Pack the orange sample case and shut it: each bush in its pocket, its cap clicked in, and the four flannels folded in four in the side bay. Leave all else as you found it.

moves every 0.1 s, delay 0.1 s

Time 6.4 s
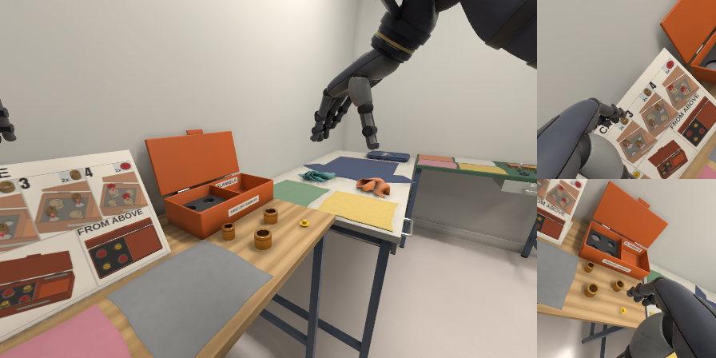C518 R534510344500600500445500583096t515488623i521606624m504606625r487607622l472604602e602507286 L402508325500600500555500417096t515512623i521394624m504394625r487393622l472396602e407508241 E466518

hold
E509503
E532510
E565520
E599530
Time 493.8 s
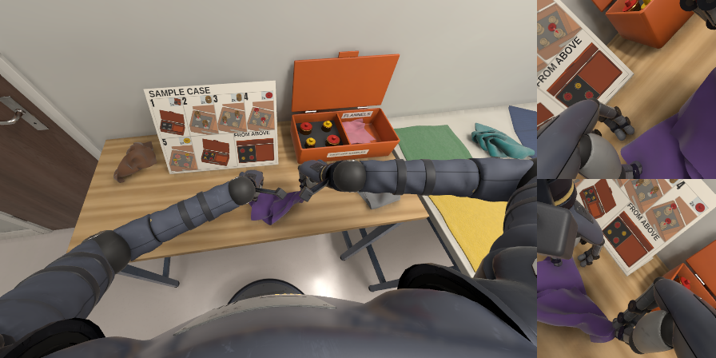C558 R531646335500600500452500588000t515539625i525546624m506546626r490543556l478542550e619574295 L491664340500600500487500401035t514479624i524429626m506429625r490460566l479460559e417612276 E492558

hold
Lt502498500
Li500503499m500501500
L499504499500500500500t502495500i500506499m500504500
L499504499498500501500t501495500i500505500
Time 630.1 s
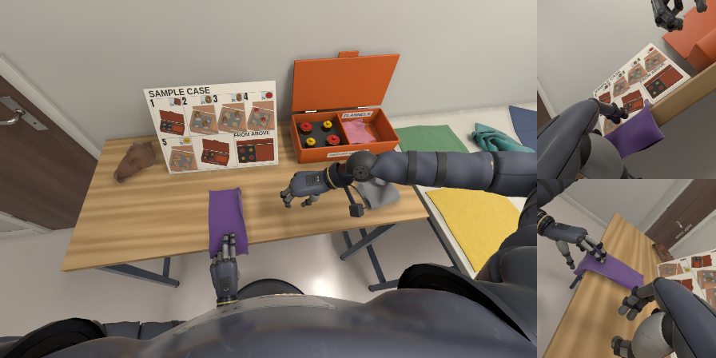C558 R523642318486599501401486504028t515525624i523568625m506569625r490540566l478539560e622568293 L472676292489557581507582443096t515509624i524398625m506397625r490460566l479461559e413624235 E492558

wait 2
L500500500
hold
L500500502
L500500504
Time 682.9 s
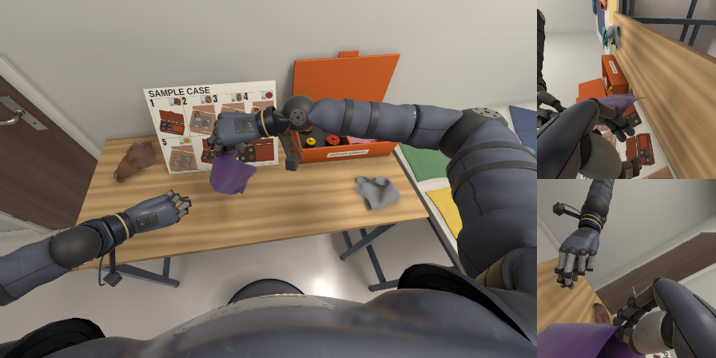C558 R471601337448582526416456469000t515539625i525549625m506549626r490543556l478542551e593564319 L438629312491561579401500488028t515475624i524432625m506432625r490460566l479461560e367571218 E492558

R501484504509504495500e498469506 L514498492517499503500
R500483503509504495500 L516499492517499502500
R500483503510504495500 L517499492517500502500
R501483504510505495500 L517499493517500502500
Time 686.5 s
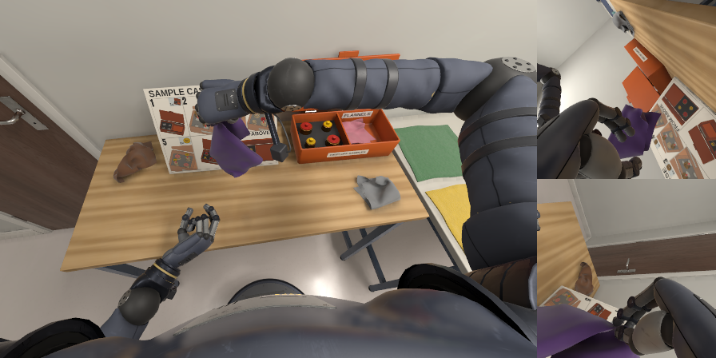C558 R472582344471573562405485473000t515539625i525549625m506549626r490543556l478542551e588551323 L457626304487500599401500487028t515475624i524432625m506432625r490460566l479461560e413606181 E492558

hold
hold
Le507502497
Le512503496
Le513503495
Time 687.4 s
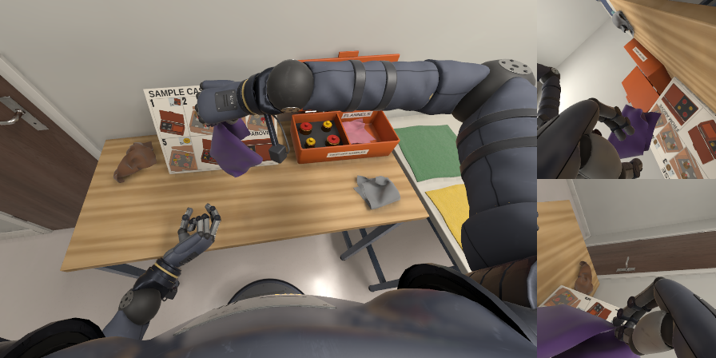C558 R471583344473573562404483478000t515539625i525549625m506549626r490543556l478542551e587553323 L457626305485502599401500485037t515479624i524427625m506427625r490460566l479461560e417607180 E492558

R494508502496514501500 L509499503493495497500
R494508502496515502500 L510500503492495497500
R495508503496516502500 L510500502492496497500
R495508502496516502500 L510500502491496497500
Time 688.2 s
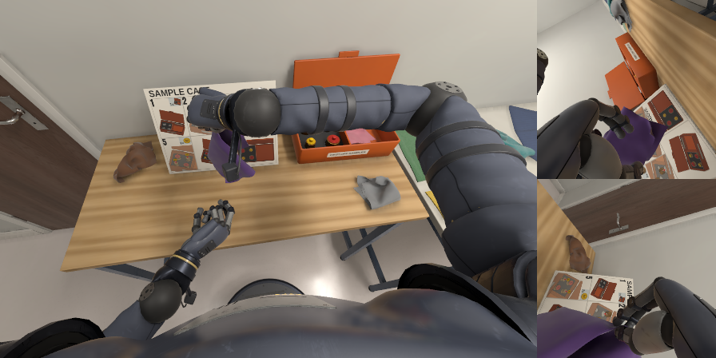C558 R468590346497581559405479524000t515539625i525549625m506549626r490543556l478542551e572563326 L465626307472527592405503470040t515481624i524426625m506426625r490460566l479461560e403611196 E492558

R495508502496516502500 L510499503491496497500
R495508503496515502500 L510500503492495497500
R495508503495515502500 L511500503492495497500
R496508503496516502500 L511499503492495498500
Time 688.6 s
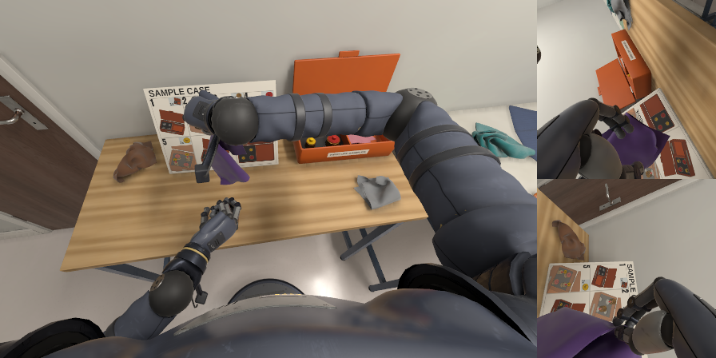C558 R466594347507585553414478546000t515539624i525549625m506549626r490543556l478542551e563567326 L469627308468539586407503463040t515481624i524426625m506426625r490460566l479461560e407616203 E492558

R496508503496516501500 L510499503492496497500e513512516
R495508503495516501500 L510500503491496497500e515512516
R494508503495516502500 L510500503491495497500e519513515
R495508503496515502500 L510500503492495497500e522513513
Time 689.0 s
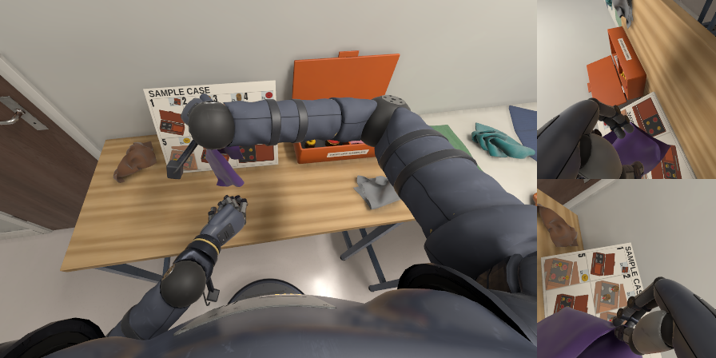C558 R465598348517588544428480567000t515539624i525549625m506549626r490543556l478542551e553570326 L474627309464551578410502457040t515481624i524426625m506426625r490460566l479461560e414622209 E492558

R496508503496515501500 L510500503492495497500e518512516
R497507503496514501500 L509499503493496498500e515510517
R496505503497512501500 L507499503494497498500
R497503502498507501500 L504500502496498498500
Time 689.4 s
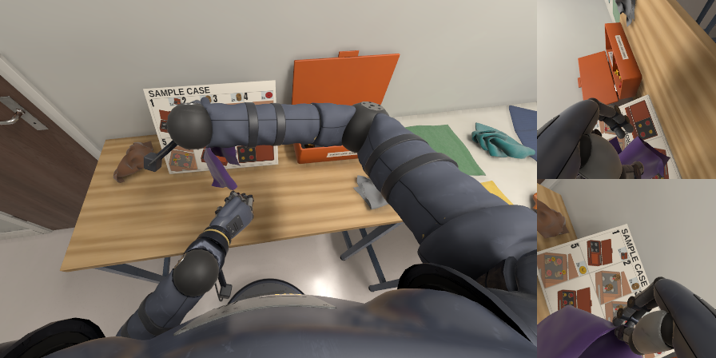C558 R463601349523591535444484581000t515539624i525549625m506549626r490543556l478542551e545572324 L477627310461560570413500451040t515481624i524426625m506426625r490460566l479461560e421626215 E492558

L502500501498499499500
hold
hold
hold
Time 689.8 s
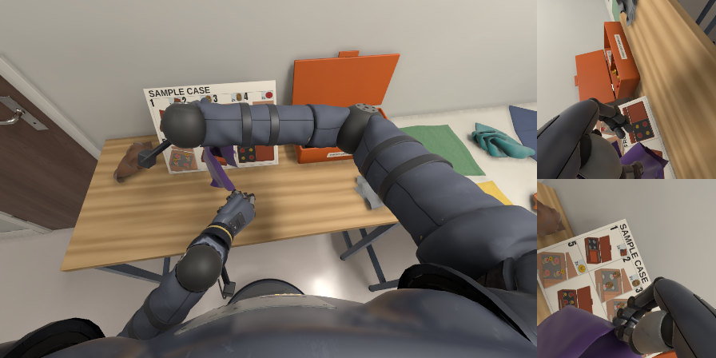C558 R463601349523591533445484582000t515539624i525549625m506549626r490543556l478542551e544573324 L477627310461561569413500451040t515481624i524426625m506426625r490460566l479461560e422626216 E492558

hold
hold
hold
hold
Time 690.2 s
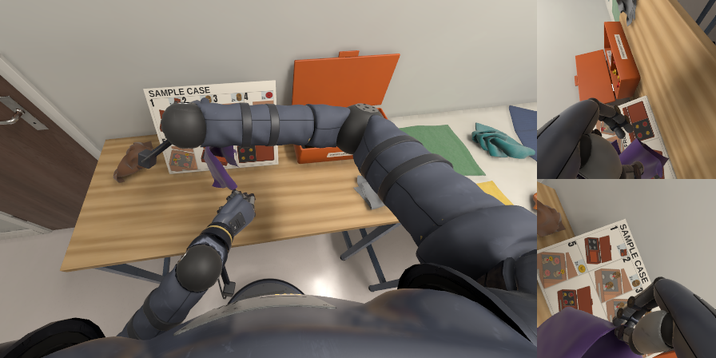C558 R463601349523591533445484582000t515539624i525549625m506549626r490543556l478542551e545573324 L478628310461561569413500451040t515481624i524426625m506426625r490460566l479461560e422626216 E492558

hold
hold
hold
hold
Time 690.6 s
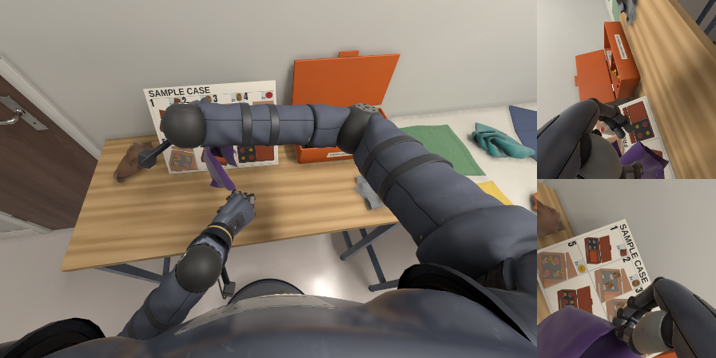C558 R463601349523591534445484582000t515539624i525549625m506549626r490543556l478542551e545573324 L477628310461561569413500451040t515481624i524426625m506426625r490460566l479461560e422626216 E492558

hold
hold
hold
hold
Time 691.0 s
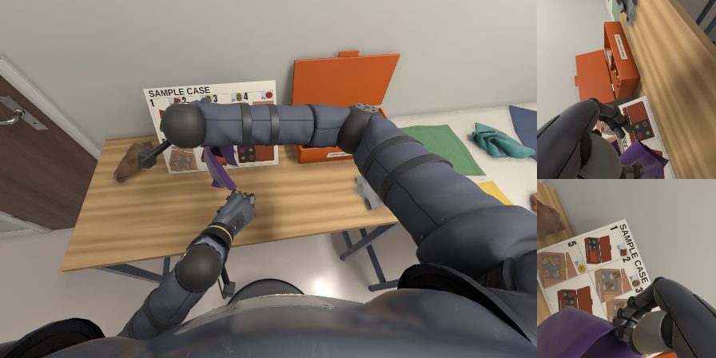C558 R463601349523591534445484582000t515539624i525549625m506549626r490543556l478542551e545573324 L477628310461561569413500451040t515481624i524426625m506426625r490460566l479461560e422626216 E492558

hold
hold
L501501506500498501500
L501501512500497503500
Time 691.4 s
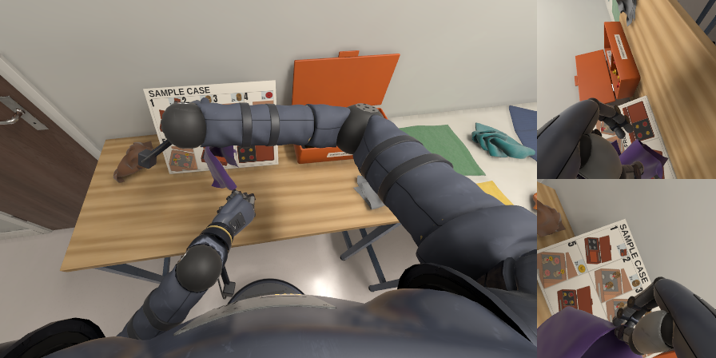C558 R463601349523591534445484582000t515539624i525549625m506549626r490543556l478542551e545573324 L478628311460561568414500450040t515481624i524426625m506426625r490460566l479461560e423627217 E492558

L502501517501496504500
L502502519501495504500
L502502520501495504500
L501502520501495504500
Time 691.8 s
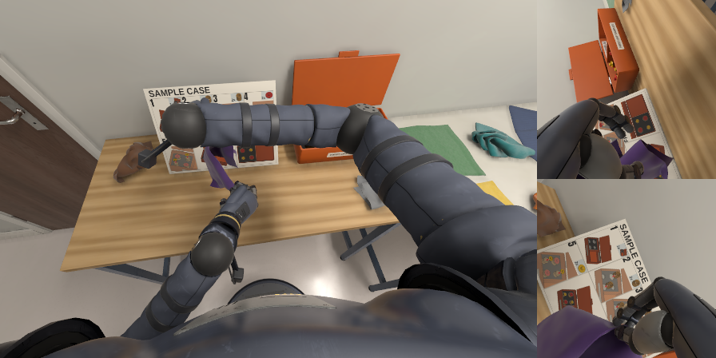C558 R463601349523591533445484582000t515539624i525549625m506549626r490543556l478542551e545572324 L478628319452558566417495444040t515481624i524426625m506426625r490460566l479461560e430629223 E492558

L500504519501495504500e507502521
L498505519500496503500
L494508517
L491509514
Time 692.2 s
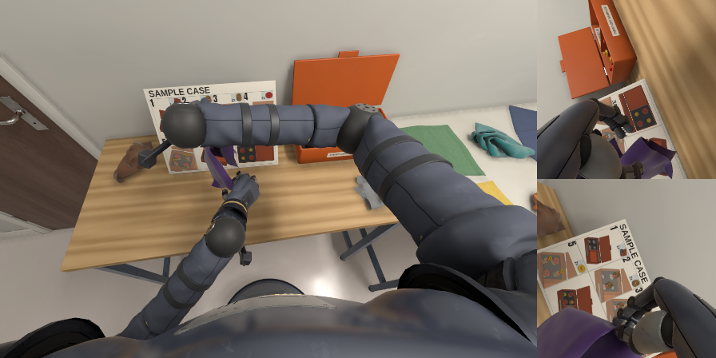C558 R463601349523591534445484582000t515539624i525549625m506549626r490543556l478542551e545573324 L477631327446556563421492439040t515481624i524426625m506426625r490460566l479461560e432630231 E492558

L490509511
R500500499 L492507508501500500500
L496505504
hold
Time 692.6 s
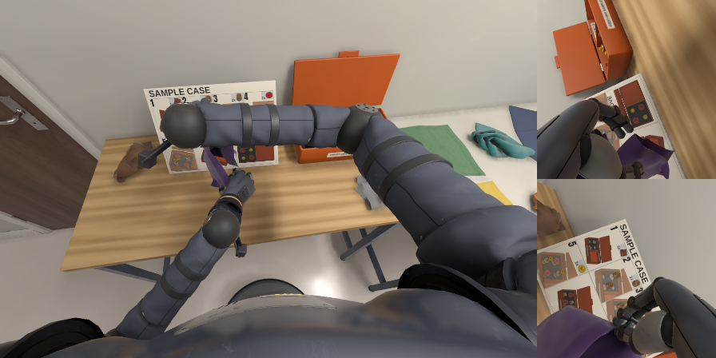C558 R463601349523591534445484582000t515539624i525549625m506549626r490543556l478542551e545573324 L474634330446555564421492439040t515481624i524426625m506426625r490460566l479461560e429629232 E492558

L500500500
hold
hold
hold
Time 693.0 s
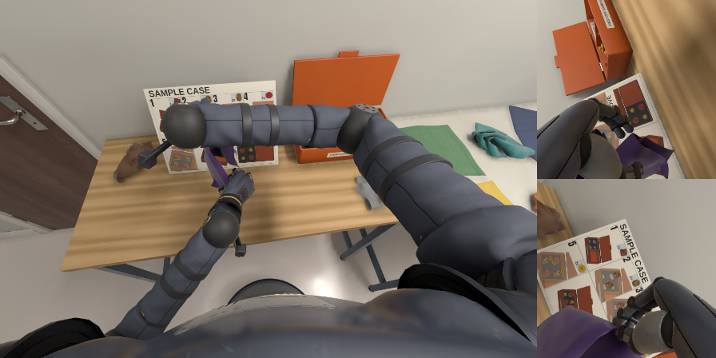C558 R463601349523591534445484582000t515539624i525549625m506549626r490543556l478542551e545573324 L473634330446555564421492439040t515481624i524426625m506426625r490460566l479461560e429629232 E492558

hold
hold
hold
hold
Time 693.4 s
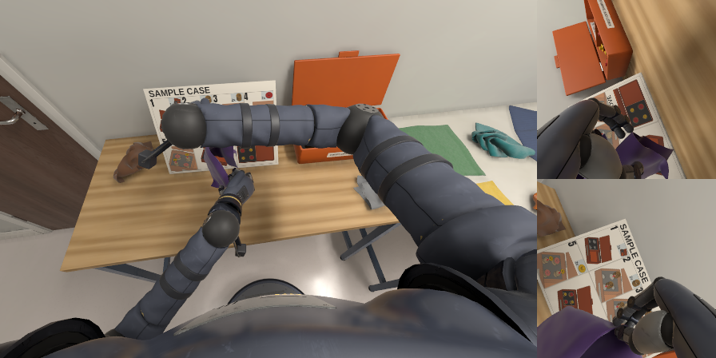C558 R463601349523591533445484582000t515539624i525549625m506549626r490543556l478542551e545573324 L473634330446555564421492439040t515481624i524426625m506426625r490460566l479461560e429629232 E492558

hold
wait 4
Lt500495500i500505500m500505500
hold
Lm500505500
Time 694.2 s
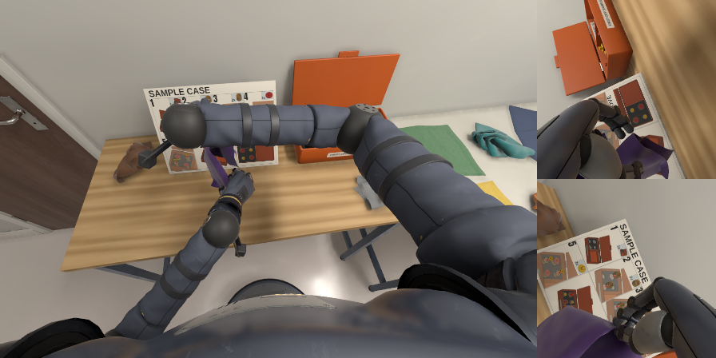C558 R463601349523591534445484582000t515539624i525549625m506549626r490543556l478542551e545573324 L473634330446555564421492439033t515477624i524429625m506429625r490460566l479461560e429629232 E492558

Lt500496500i500505500m500505500
Li500505500m500505500
Lt500497500i500505500m500505500
Lt500497500i500505500m500505500
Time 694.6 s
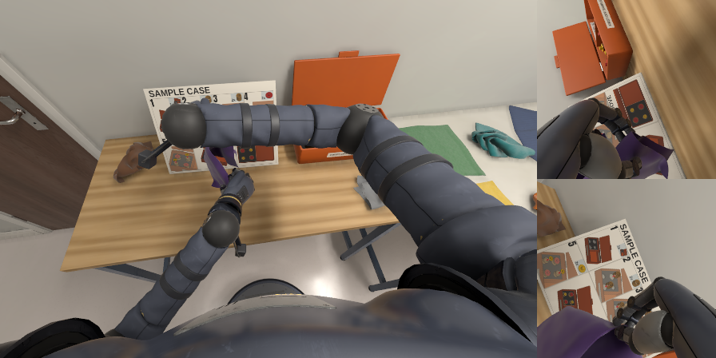C558 R463601349523591534445484582000t515539624i525549625m506549626r490543556l478542551e545573324 L473634330446555564421492439024t515474624i524435625m506435625r490460566l479461560e429629232 E492558

Lt500496500i500505500m500505500
Li500505500m500505500
Lt499496500i500505500m500505500
Lt499496500i500505500m500505500
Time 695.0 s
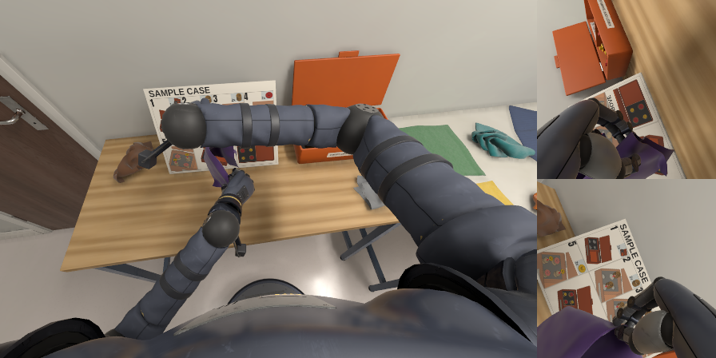C558 R463601349523591534445484582000t515539624i525549625m506549626r490543556l478542551e545573324 L473634330446555564421492439014t515470624i524441625m506441625r490460566l479461560e429629232 E492558

Lt500496500i500505500m500505500
Lt500496500i500505500m500505500
Lt500496500i500505500m500505500
Lt500496500i500506500m500505500
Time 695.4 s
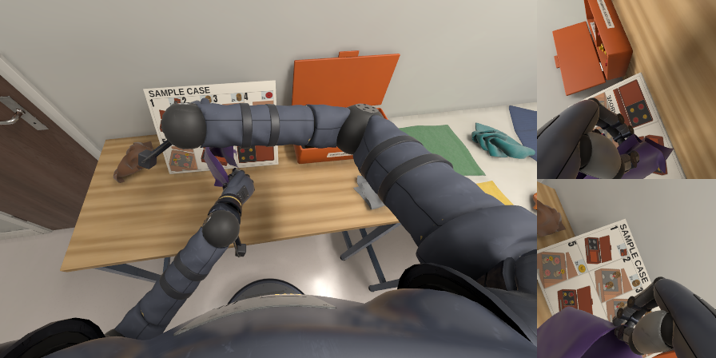C558 R463601349523591534445484582000t515539624i525549625m506549626r490543556l478542551e545573324 L473634330446555564421492439003t515465624i524446626m506447625r490460566l479461560e429629232 E492558

Lt500495500i500506499m500505500
Lt500495500i500506499m500505500
hold
Lt502485495i497507497m499508496r500500499l500500499
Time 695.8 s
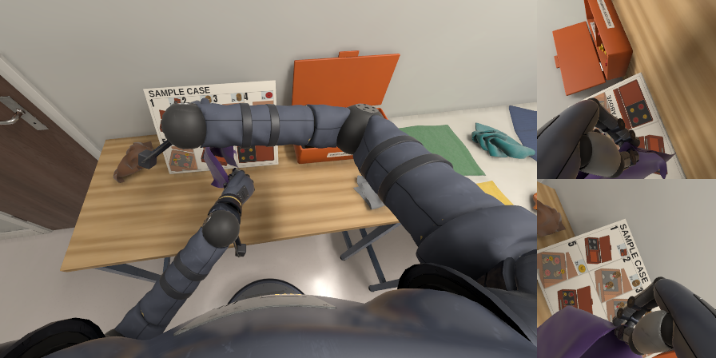C558 R463601349523591534445484582000t515539624i525549625m506549626r490543556l478542551e545573324 L473634330446555564421492439000t514465626i525451625m506450627r490460566l479461560e429629232 E492558

Lt504468486i494514493m498516490r500500497l500500498
Lt507455475i492520489m497522485l501500497
Lt507454474m497522485r500500497
Lr500500497l501499497
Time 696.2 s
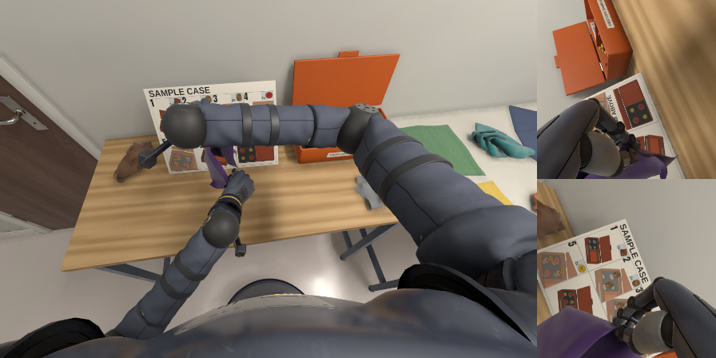C558 R463601349523591534445484582000t515539624i525549625m506549626r490543556l478542551e545573324 L473634330446555564421492439000t514463625i524454624m506451626r490460563l479461557e429629232 E492558

Lr500500497
Lr500500497l500500498
Lr500500497l500500498
Ll500500498
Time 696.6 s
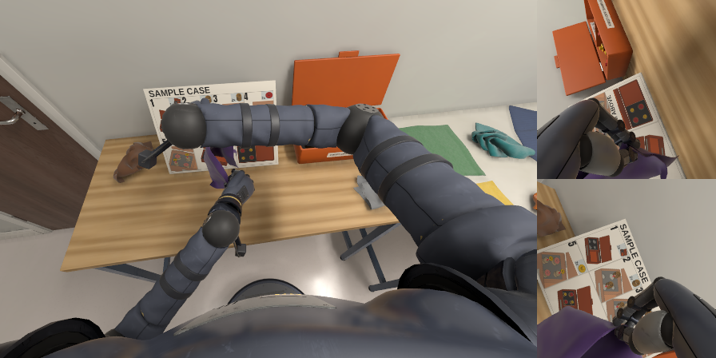C558 R463601349523591534445484582000t515539624i525549625m506549626r490543556l478542551e545573324 L473634330446555564421492439000t514462625i524453625m506451626r490460560l479461554e429629232 E492558

R499500499 L499499499499500500500r500499497l500499498
R496502498499497500500 L495499494497501499500l500499498
R492505495497492500500 L491499488494503497500
R488507493495488500500 L486500483491505495500r499499499l500499499
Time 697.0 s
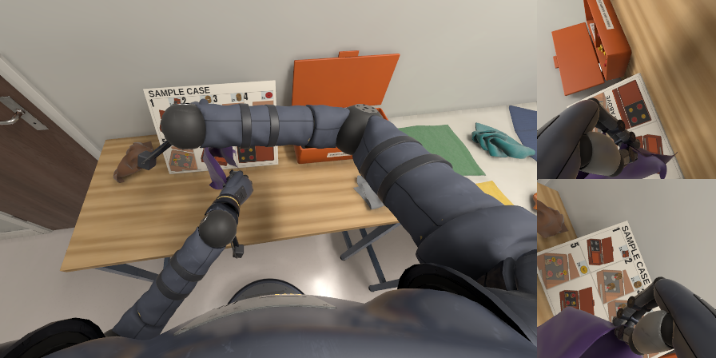C558 R461602348522592533441485579000t515539624i525549625m506549626r490543556l478542551e545573324 L471634328448559562420491441000t514462625i524453625m506451626r490459557l479460552e426629231 E492558

R485509491495486501500 L483499479489505494500l500499499
R484510491494486501500 L482498477488505494500r499499499
R484510491494485500500e501501500 L482498477488506494500r500498499
R484511491494484500500 L481498477488506494500
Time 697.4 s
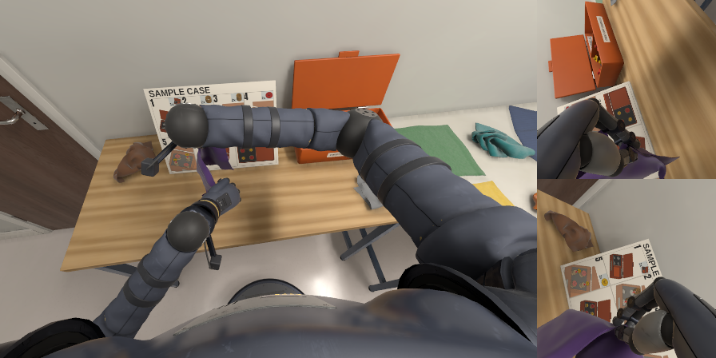C558 R454606344515595529426491566000t515539624i525549625m506549626r490543556l478542551e545574324 L465634318459573555414489450000t514462625i524453625m506451626r490458556l478459551e414625228 E492558

R485512490494484501500 L480497477488506494500
R485512490494485501500 L480496478488506494500
R485512490494485501500 L481496478487506494500
R484513489493484501500 L480497478487506494500
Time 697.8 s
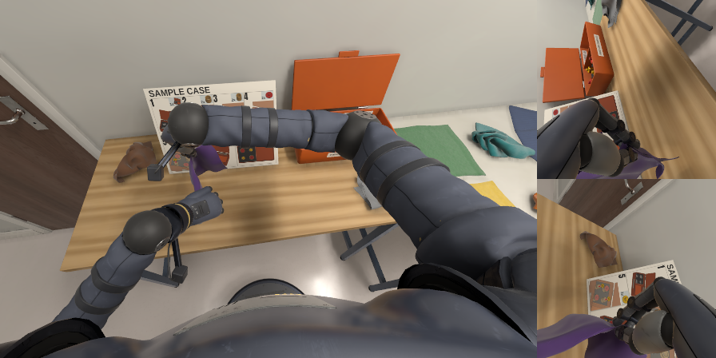C558 R447611340508597523412496548000t515539624i525549625m506549626r490543556l478542551e545576323 L457632308470585544409489460000t514462625i524454624m506451626r490457556l478459551e400617225 E492558

R484514490494484500500 L480497479487505494500
R485514489494485500500 L480496480487505494500
R485514488494485501500 L480496480488506494500
R485514488494485501500 L480496480488506494500
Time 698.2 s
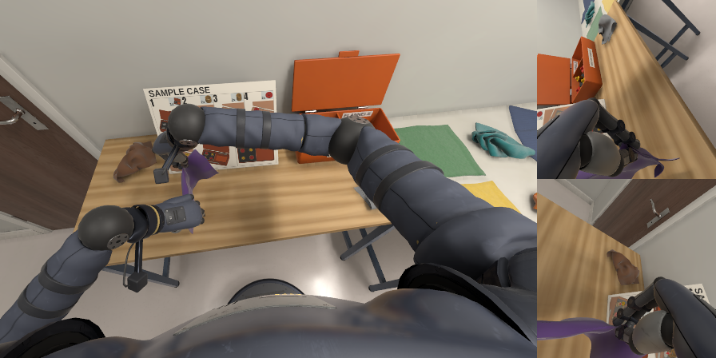C558 R441618335504599516404499527000t515539624i525549625m506549626r490543556l478542551e542579321 L449631299481593530405491470000t514463625i524454624m506451626r490457556l478459551e386605221 E492558

R485514487494484501500e490500498 L481496481487506494500
R485514486494484500500e489495499 L480496482487506493500
R485513487494485500500e487492500 L480496483488506493500e484475490
R485513486494485501500e486493499 L481496483488506494500
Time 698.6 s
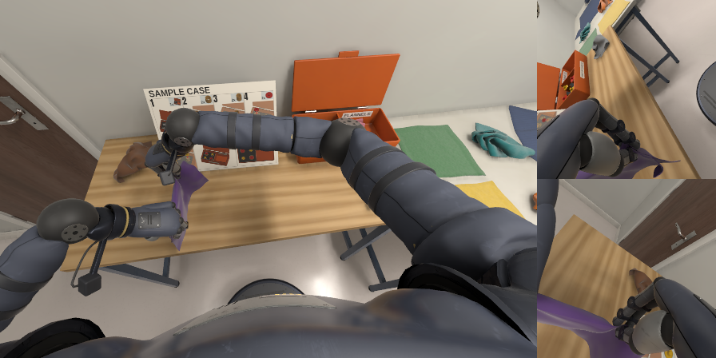C558 R434624329501600508400501504000t515539624i525549625m506549626r490543556l478542551e537577321 L440630290493599514402496480000t513463625i524454624m506451626r490457556l478459551e377593216 E492558

R487512487494486501500e486494498 L482497484489505495500
R490510490495489500500e486498496 L485497488491504496500
R493507493497492500500 L490498491493503497500
R496504496
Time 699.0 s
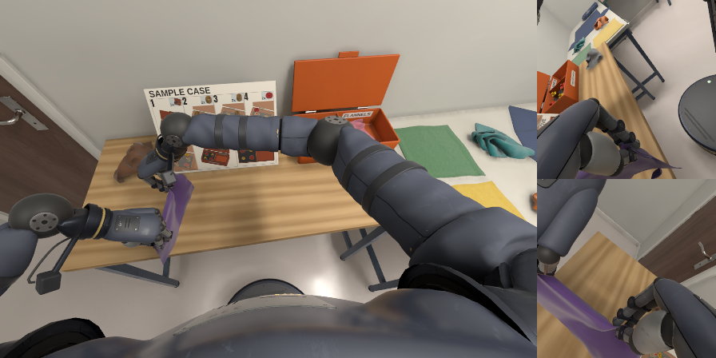C558 R429629324500600501401500487000t515539624i525549625m506549626r490543556l478542551e532577319 L435629284500600502401500486000t513463625i524454624m506451626r490457556l478459551e374587214 E492558

L499500498
L501500499499500500500
hold
L500500500
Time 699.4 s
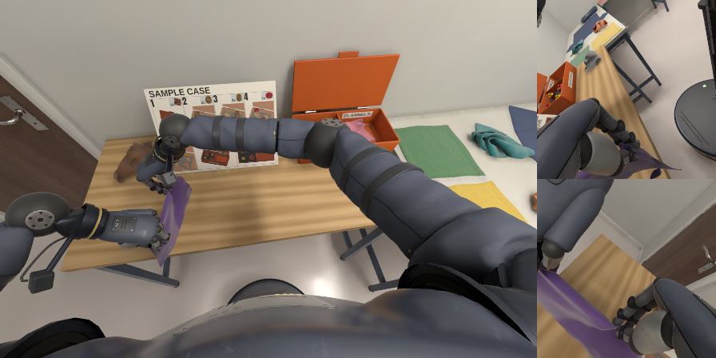C558 R429629324500600501401500487000t515539624i525549625m506549626r490543556l478542551e531577319 L434629284500600500401500486000t513463625i524454624m506451626r490457556l478459551e374587214 E492558

hold
hold
R503505500 L503506500
R506512501 L506512500
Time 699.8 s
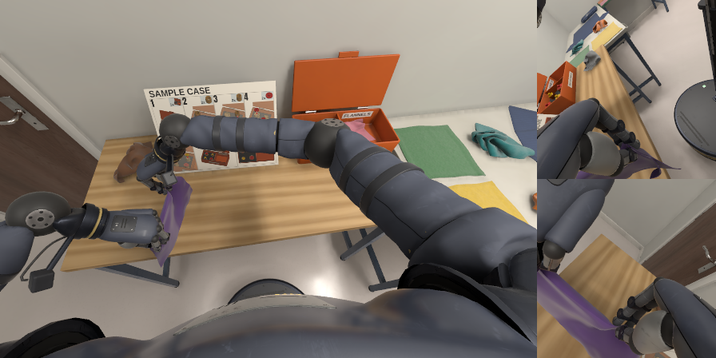C558 R429630324500600501401500487000t515539624i525549625m506549626r490543556l478542551e531577319 L435630284500600500401500486000t513463625i524454624m506451626r490457556l478459551e374587215 E492558

R508517501 L507516501
R508518502 L508517502
R511516502499500501500 L511516502500500501500
R514515502499500502500 L514514501500500502500
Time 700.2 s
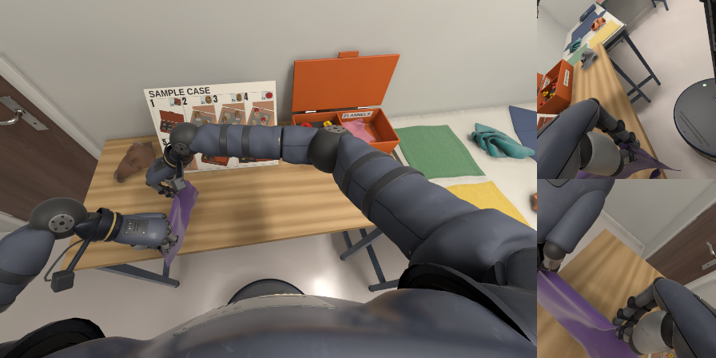C558 R433637324500600500401500487000t515539624i525549625m506549626r490543556l478542551e535582318 L438637285499600500401499486000t513463625i524454624m506451626r490457556l478459551e377592216 E492558

R516512502500500504500 L516511502500500504500
R518510502500500505500 L519509502500500505500
R519508503499500505500 L520508502500500505500
R519508503499499504500 L519508502499500505500
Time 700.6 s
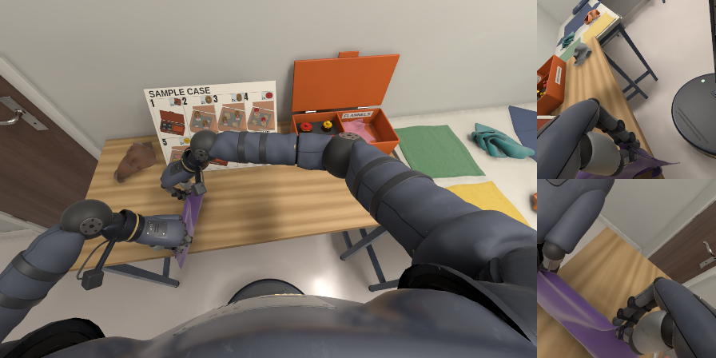C558 R439641325493600500401493487000t515539624i525549625m506549626r490543556l478542551e544586318 L445641285493600499401493487000t513463625i524454624m506451626r490457556l478459551e381599221 E492558

R519510503499499504500 L518509502499500504500
R518511503499500505500e523508498 L517511502499500504500
R517512502499500505500 L517512502499500505500
R517512502500500505500 L517511502500500505500
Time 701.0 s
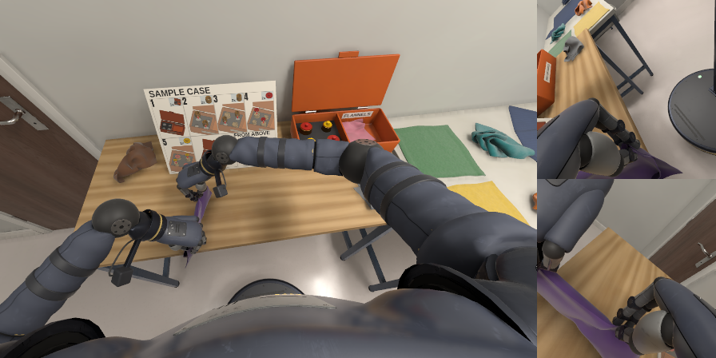C558 R447646326486599498402486487000t515539624i525549625m506549626r490543556l478542551e554590317 L452646287486599498402486487000t513463625i524454624m506451626r490457556l478459551e387607226 E492558

R517512502500500505500 L517511502500500504500
R516512503499500505500 L517512502500500504500
R516513502499500505500 L517513502499500505500
R516513503499500504500 L516513501499500505500
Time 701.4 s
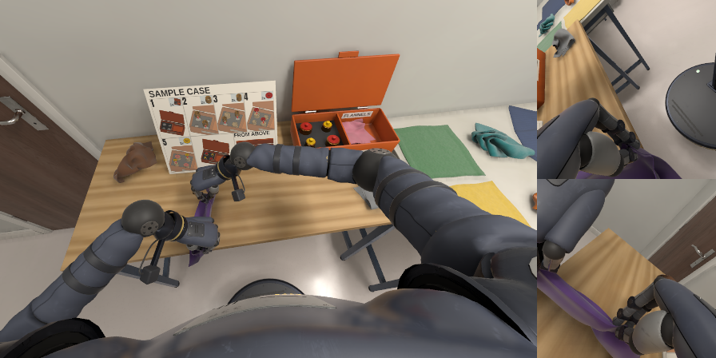C558 R454651327479598498403479487000t515539624i525549625m506549626r490543556l478542551e562595314 L459651287479598497403479487000t513462625i524454624m506451626r490457556l478459551e394613231 E492558

R515512502499500504500 L515511502500500504500
R513510502500500504500 L513509501500500504500
R508506501 L508505500
L503502500
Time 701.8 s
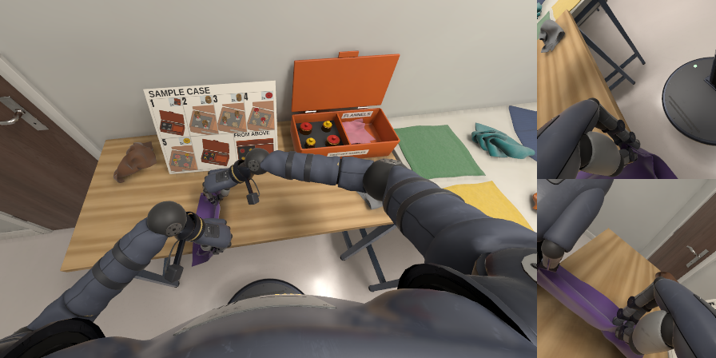C558 R458655328474597497404474487000t515539624i525549625m506549626r490543556l478542551e567598311 L464655288474597497404474487000t513462625i524454624m506451626r490457556l478459551e399617234 E492558

R500500500
hold
hold
R505501501499500501500 L505501501500500501500
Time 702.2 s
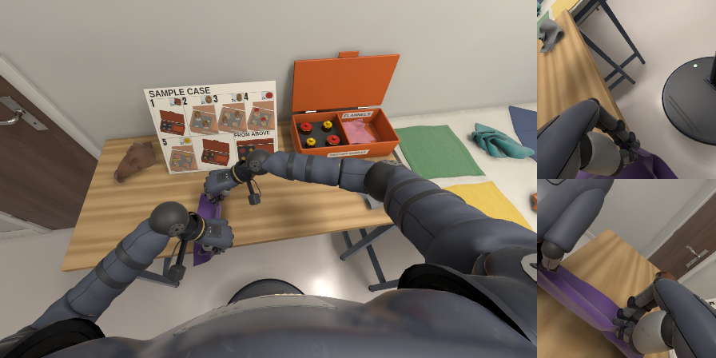C558 R459655328474597497404474487000t515539624i525549625m506549626r490543556l478542551e568598311 L464655288474597497404474487000t513462625i524454624m506451626r490457556l478459551e400617234 E492558

R511504503499500503500 L511504503499500503500
R517506505500500504500 L516506504499500504500e519512510
R519507505500499505500 L519506504500500504500
R520507505499499504500 L520506504500500504500
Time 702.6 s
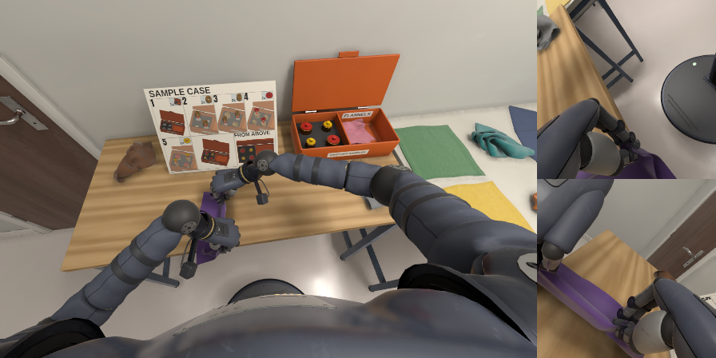C558 R464657329469595496406469487000t515539624i525549625m506549626r490543556l478542551e573601308 L470657289470595496406469487000t513462625i524454624m506451626r490457556l478459551e406621238 E492558

R519508504499500504500 L520507504499500504500
R519507504500500504500 L519508504499500504500
R519508503500500503500 L519507503500500503500
R518507503500500502500 L519506502500500502500
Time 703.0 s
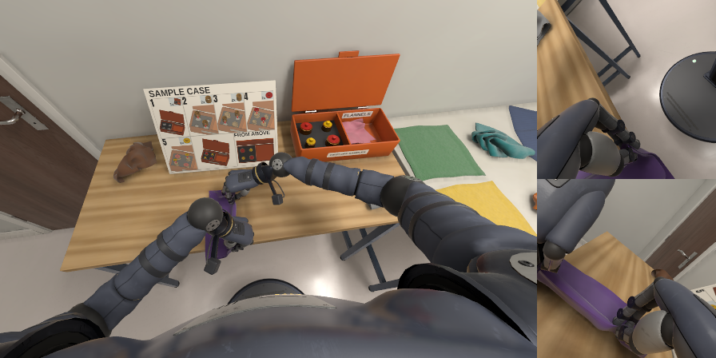C558 R473660331464593496408464487000t515539624i525549625m506549626r490543556l478542551e579604303 L478660291464593495408464488000t513462625i524454624m506451626r490457556l478459551e415624243 E492558

R516506502499500502500e510501495 L517506502
R511504501e507500497 L511504501500500501500
hold
hold
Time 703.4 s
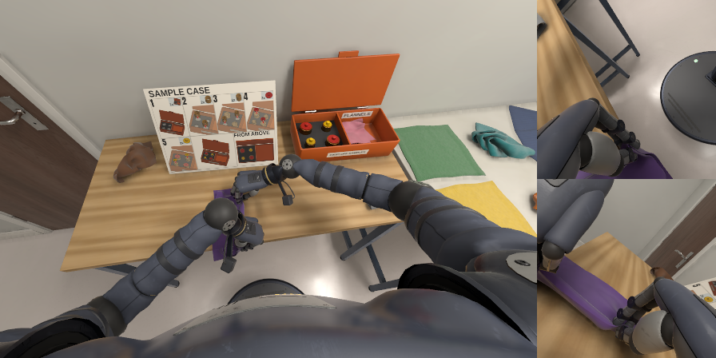C558 R477662331463593495408462488000t515539624i525549625m506549626r490543556l478542551e582605301 L482662292463593495408462488000t513462625i524454624m506451626r490457556l478459551e419625246 E492558

hold
hold
R501500501t504530485i495488494m498485490r500500501l500500501 L501500500t507461479i494515492m497518488r500501501l500500501
R502500501t502512494i498501499m500500496r500498503l501498503 L502500500t504482492i499498500m499502495r500502504l501502502
